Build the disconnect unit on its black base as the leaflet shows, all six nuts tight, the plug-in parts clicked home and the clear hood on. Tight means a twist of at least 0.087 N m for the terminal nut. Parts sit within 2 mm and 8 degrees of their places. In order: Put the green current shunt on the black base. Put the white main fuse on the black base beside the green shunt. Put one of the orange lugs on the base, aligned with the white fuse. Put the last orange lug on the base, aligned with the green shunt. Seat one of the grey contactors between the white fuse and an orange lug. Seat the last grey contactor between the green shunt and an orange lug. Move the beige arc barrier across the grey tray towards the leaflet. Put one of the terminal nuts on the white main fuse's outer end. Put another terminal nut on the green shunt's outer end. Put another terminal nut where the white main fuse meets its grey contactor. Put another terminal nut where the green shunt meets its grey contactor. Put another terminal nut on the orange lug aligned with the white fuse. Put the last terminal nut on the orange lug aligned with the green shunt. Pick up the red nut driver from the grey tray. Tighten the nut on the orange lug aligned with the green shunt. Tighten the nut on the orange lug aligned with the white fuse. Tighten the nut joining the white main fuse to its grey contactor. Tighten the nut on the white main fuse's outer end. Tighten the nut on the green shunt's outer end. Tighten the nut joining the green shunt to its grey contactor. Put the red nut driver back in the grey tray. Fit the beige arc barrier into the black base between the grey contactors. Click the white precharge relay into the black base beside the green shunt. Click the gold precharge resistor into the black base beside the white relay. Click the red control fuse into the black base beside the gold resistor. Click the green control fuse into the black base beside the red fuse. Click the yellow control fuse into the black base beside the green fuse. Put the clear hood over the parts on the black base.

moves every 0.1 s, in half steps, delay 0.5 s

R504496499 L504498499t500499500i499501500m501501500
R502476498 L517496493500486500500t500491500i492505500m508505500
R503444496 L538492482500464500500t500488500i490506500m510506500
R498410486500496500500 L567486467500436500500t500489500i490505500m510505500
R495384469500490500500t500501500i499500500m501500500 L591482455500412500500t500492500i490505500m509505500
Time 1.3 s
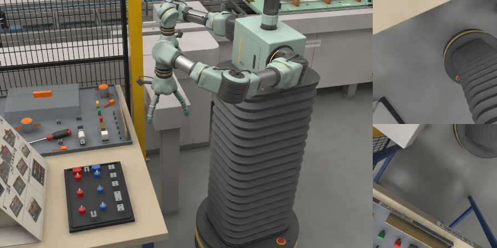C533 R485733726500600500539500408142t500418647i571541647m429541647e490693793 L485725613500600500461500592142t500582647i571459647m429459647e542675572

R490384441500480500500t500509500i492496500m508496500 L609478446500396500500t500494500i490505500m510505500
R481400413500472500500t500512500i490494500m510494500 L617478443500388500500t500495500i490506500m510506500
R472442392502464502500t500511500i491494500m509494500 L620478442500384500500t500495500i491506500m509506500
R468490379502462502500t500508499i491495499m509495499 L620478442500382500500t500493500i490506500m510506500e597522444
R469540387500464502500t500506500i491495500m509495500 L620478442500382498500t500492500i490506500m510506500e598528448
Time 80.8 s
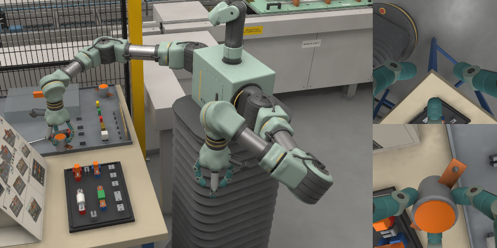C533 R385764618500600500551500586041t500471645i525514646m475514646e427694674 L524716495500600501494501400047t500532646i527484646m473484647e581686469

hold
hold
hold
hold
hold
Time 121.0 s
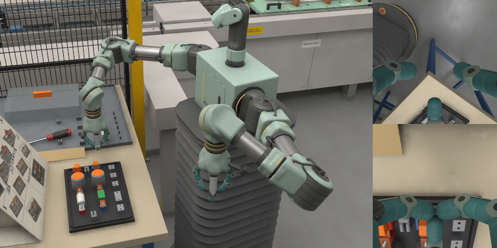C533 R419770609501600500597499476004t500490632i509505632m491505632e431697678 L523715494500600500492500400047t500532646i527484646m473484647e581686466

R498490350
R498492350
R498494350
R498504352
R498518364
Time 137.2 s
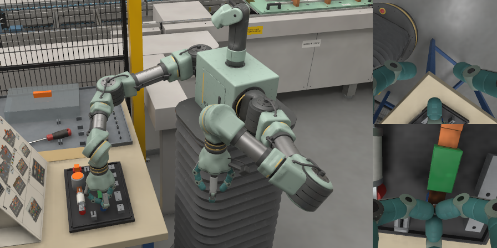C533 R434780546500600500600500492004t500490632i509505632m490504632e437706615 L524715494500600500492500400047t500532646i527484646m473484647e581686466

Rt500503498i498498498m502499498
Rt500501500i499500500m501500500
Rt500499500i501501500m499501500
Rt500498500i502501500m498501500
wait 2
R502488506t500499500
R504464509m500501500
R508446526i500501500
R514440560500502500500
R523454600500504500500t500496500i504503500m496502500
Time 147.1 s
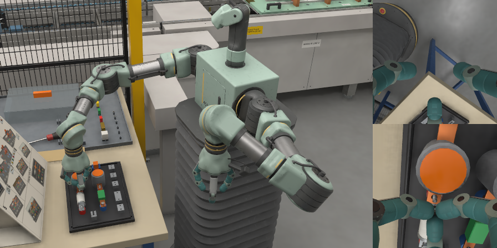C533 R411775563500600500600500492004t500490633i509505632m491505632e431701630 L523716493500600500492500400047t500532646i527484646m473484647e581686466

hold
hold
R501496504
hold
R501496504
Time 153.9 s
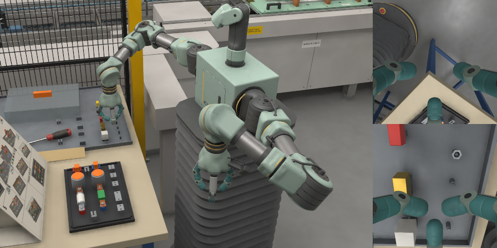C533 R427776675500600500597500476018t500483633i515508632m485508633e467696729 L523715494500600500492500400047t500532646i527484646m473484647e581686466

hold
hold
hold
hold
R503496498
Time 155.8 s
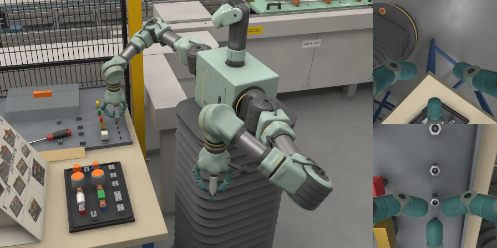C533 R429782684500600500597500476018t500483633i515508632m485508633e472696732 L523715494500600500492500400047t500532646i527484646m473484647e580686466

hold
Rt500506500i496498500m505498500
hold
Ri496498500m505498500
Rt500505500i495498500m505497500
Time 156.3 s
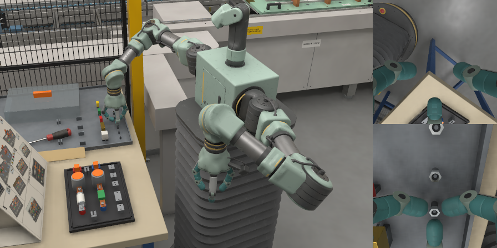C533 R429786684500600501597500477018t500483633i515508632m485508633e471696732 L523715494500600500492500400047t500532646i527484646m473484647e580686466

Rt500505500i496498500m504497500
Rt500499500i498499500m500499500
Rt500501498i497498497m503498497
Rt500503496i495497495m505497495
Rt500504497i496498496
Rm504498497
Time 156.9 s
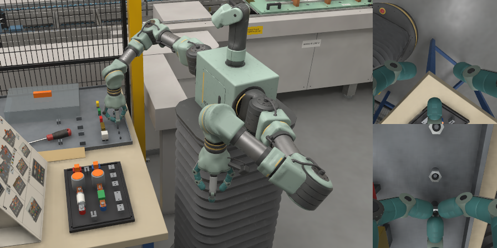C533 R429786684500600501597500477006t500490633i510506633m491506633e471696732 L523715494500600500492500400047t500532646i527484646m473484647e580686466

Ri496498497m505497497
hold
hold
R502472496500498500500
R503446483500494500500
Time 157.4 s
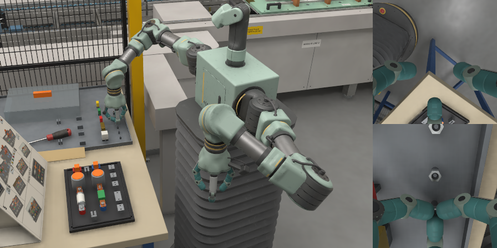C533 R429785684500600501597500477005t500490632i510505632m491505632e471696732 L523715494500600500492500400047t500532646i527484646m473484647e580686466

R507428452500480500500
R509426420500466500500
R513440393500456500500
R512452381500450500500e426496446 Le498500501
R513464379500450500500e417496433
R513468379500448500500e414494425
R516470379500448500500e413492416
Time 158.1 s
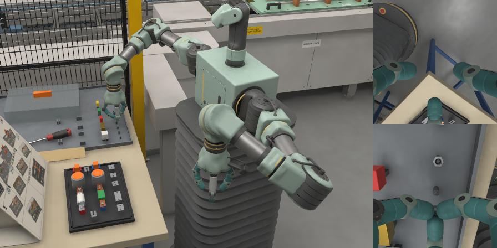C533 R429777679500600501599500484004t500490632i510505632m491505633e470695731 L523715494500600500492500400047t500532646i527484646m473484647e580686466

R515472379499448498500
R515472379499448498500
R515472379499448498500
R514474377499448498500
R514480380499450498500
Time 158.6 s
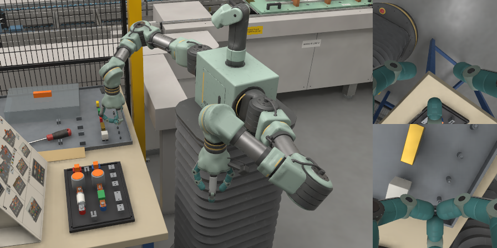C533 R431770657500600501599500515004t500490632i510505632m491505633e458695722 L523715494500600500492500400047t500532646i527484646m473484647e580686466

R513492393498456501500
R511502411498462501500
R509506441498474501500
hold
hold
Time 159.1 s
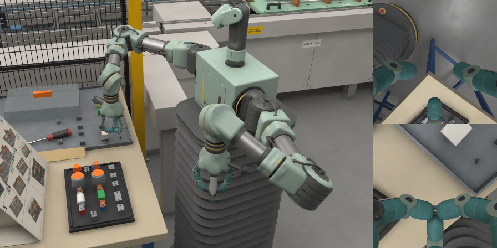C533 R434765631501600501586499552004t500490632i510505632m491505633e440693699 L523715494500600500492500400047t500532646i527484646m473484647e581686466

hold
hold
hold
hold
hold
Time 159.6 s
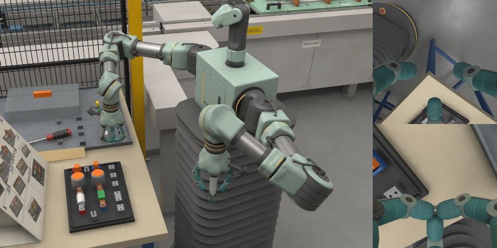C533 R435765619500600501575500566004t500490632i510505632m491505633e434693688 L523715493500600500492500400047t500532646i527484646m473484647e581686466

R499500503i496497498m505497496
hold
hold
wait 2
B501496500
B505484499
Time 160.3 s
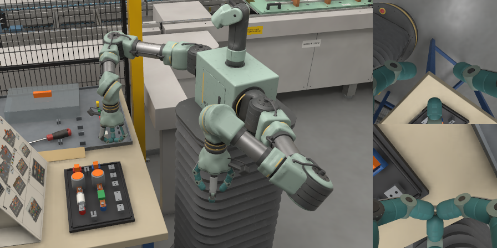C533 R435765619500600500575500566004t500490632i510505632m491505633e434693688 L523715494500600500492500400047t500532646i527484646m473484647e581686466

R501498504 B511469499
B514459499
B514460499
B510469499
hold
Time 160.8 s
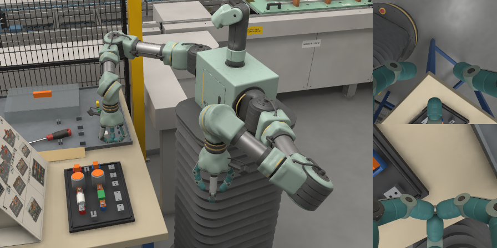C533 R435765619500600500575500566004t500490632i509505632m491505633e433693690 L523716494500600500492500400047t500532646i527484646m473484647e579686468

hold
hold
hold
hold
hold
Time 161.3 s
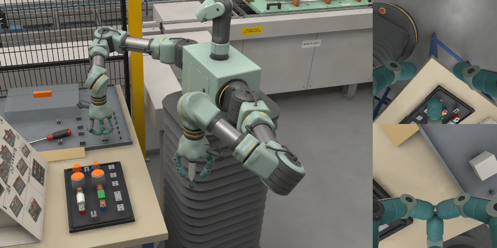C533 R420767635501600499576499565004t500490632i509505632m491505633e421693703 L507715510501600499492499400047t500532646i527484646m473484647e567686480

Ri496496497
hold
hold
hold
hold
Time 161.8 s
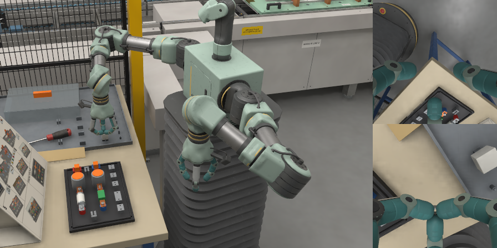C533 R423765632500600501575500566004t500490632i509505632m491505633e422693702 L511716506500600501492501400047t500532646i527484646m473484647e567686479

hold
hold
R500498500500498500500
R503498476500488500500
R508498447500478500500
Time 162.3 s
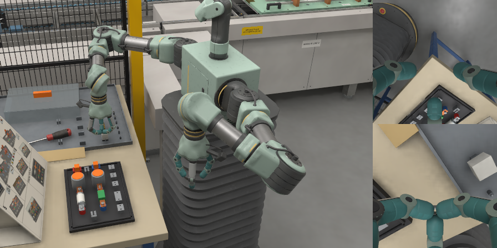C533 R422765633500600500575500566004t500490632i510505632m491505632e422693702 L510715507500600500492500400047t500532646i527484646m473484647e568686479

R511498416500464500500
R512498396498456501500
R512500386498452501500
R513500383498450501500
R513498383500450500500
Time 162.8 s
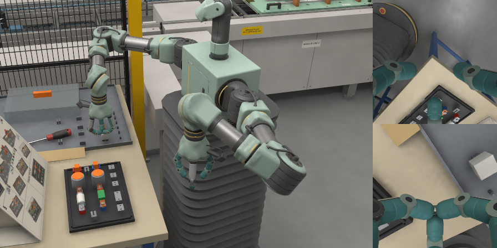C533 R422766631500600500574500568004t500490632i510505632m491505632e420693699 L510715507500600500492500400047t500532646i527484646m473484647e567686479

R513498383500448500500
R512498381498448501500
R513498380498448501500
R512500381498450501500
R513504383498450501500
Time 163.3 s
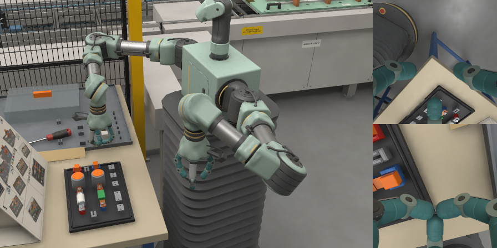C533 R424766610500600500551500586004t500490632i510505632m491505632e415693676 L510716507500600500492500400047t500532646i527484646m473484647e567686479

R511514384498450501500
R513526390498452501500
R509542417498464501500
R506552448498476501500
R504544478
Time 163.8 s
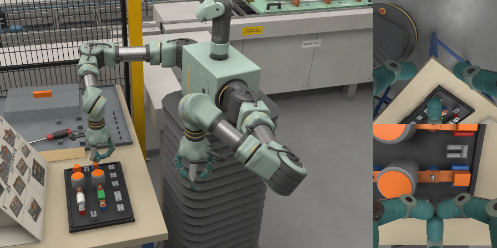C533 R426766587500600500518500598004t500490632i510505632m491505632e416692652 L510715507500600500492500400047t500532646i527484646m473484647e567686479

hold
hold
hold
hold
hold
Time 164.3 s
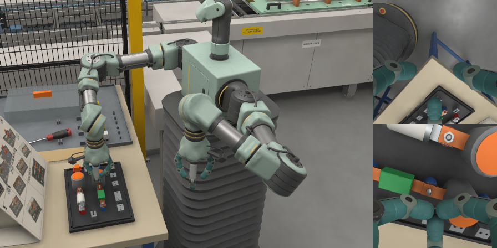C533 R428773568500600500491500600004t500490632i510505632m491505632e421696636 L510716507500600500492500400047t500532646i527484646m473484647e567686479

hold
R501498502
hold
R501502502
R504504502
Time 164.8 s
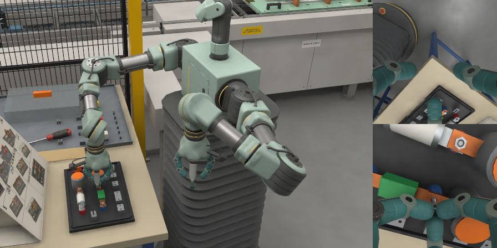C533 R428776568499600500490500600004t500490632i510505632m491505632e421697636 L510715507500600500492500400047t500532646i527484646m473484647e567686479

R504508502
R502508503i496496496m504497497
R501508502t500503498i497497497m502498498
R499508503
R501508502
R502508503
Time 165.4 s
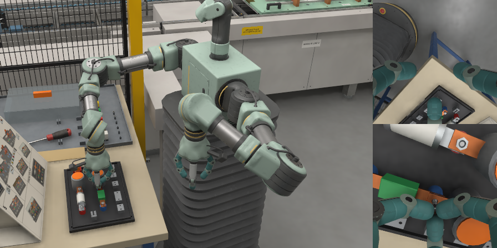C533 R428776568499600500490500600004t500490632i510505632m491505632e421698636 L510715507500600500492500400047t500532646i527484646m473484647e567686479

R502508503
hold
R501504502
R501498502
Rm503497498
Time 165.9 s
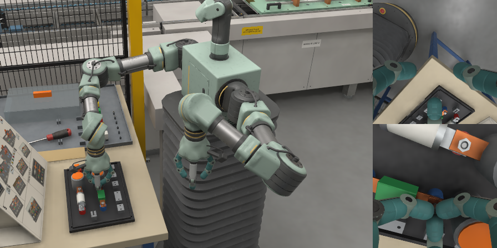C533 R428778568499600500490500600004t500490632i510505632m491505632e421699635 L510715507500600500492500400047t500532646i527484646m473484647e567686479

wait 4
Ri498498498m503498498
Rt500501500i499499500m501499500
Rt500499500i501500500m499500500
Rt500498500i502501500m498501500
hold
Ri501501500
R502492503t500499500
R503470508t500499500
R504446517i500501500
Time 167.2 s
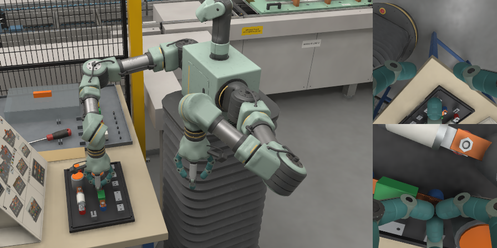C533 R428779568499600500490500600005t500490632i510504632m491505632e421700635 L510715507500600500492500400047t500532646i527484646m473484647e567686479

R512438550500498500500t500499500
R519444586t500495500i503503500m496502500
R527466619502496499500
R531482636502496499500t500497500i503502501
R534496644502494499500
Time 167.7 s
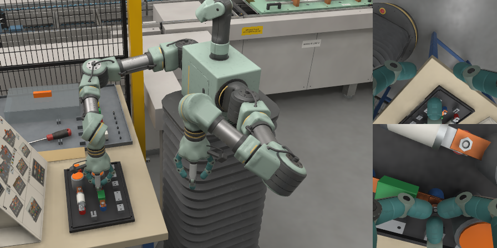C533 R429776568499600499490500600009t500488632i511505632m489506632e421698636 L510715507500600500492500400047t500532646i527484646m473484647e567686479

R535502642
R535504642500494500500
R535504642
R531504643502494499500
R528504642502494499500
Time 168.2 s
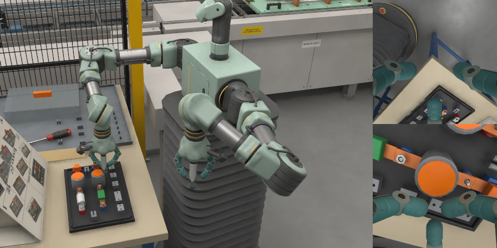C533 R433770589499600500488500599017t500483632i514508632m485508632e416692654 L510715507500600500492500400047t500532646i527484646m473484647e567686479

R522506644502494499500
R516506646502494499500
R507506647
R497506646502494499500
R489506645
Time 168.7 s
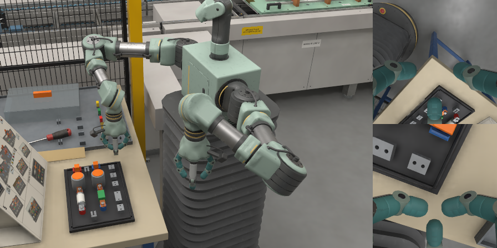C533 R439771616499600500484500599017t500483632i514508633m485508632e416691679 L510715507500600500492500400047t500532646i527484646m473484647e567686479

R483508644500494500500
R475508642500494500500
R467508640500494500500
R461506639502494499500
R456508638
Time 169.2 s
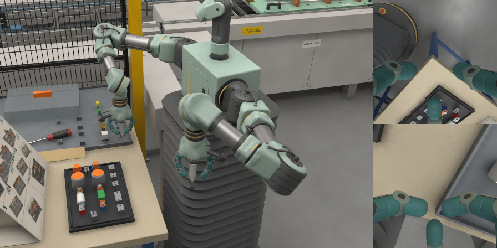C533 R440772645500600500480500598018t500483632i514508633m485508632e425691709 L510715507500600500492500400047t500532646i527484646m473484647e568686479

R456510636503494501500
R457514630
R462522612501494502500
R471526589
R483522557
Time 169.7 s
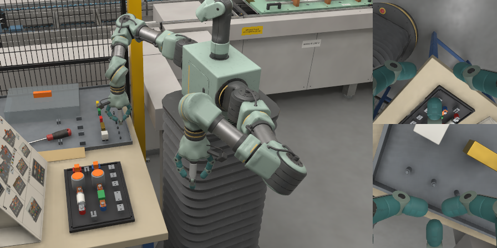C533 R434774669500600500477500597018t500483632i514508633m485508632e442692733 L510715507500600500492500400047t500532646i527484646m473484647e567686479

R493512529
hold
hold
hold
hold
